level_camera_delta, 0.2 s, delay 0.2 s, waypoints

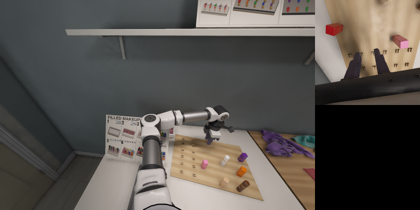R 322 568 422, 0 100 0, -12 0 -99, 30. Base. Camera 711, 0 57 82, 100 0 0

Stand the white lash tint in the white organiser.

R572502434500501500500 B500500500
